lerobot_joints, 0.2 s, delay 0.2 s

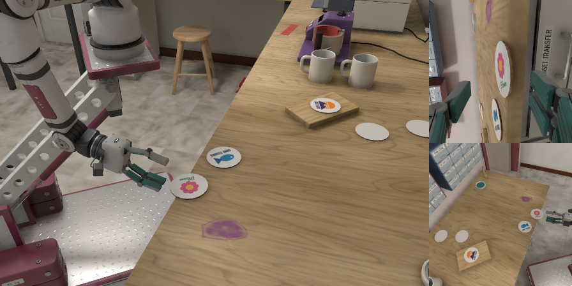R joints 127 74 7 117 -83 -69 -102, 233 -460 26, 76 -60 -26, -20 16 -97, 68. Torso joints 468. Camera 117 -1203 630, 27 77 -58, 94 -34 -2
{"j1.pos": 127.5, "j2.pos": 74.1, "j3.pos": 7.2, "j4.pos": 116.9, "j5.pos": -82.9, "j6.pos": -69.1, "j7.pos": -101.8, "grip.pos": 57, "t1.pos": 467.9}

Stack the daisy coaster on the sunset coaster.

{"j1.pos": 127.4, "j2.pos": 74.2, "j3.pos": 7.2, "j4.pos": 116.5, "j5.pos": -82.9, "j6.pos": -69.0, "j7.pos": -101.5, "grip.pos": 57, "t1.pos": 467.9}
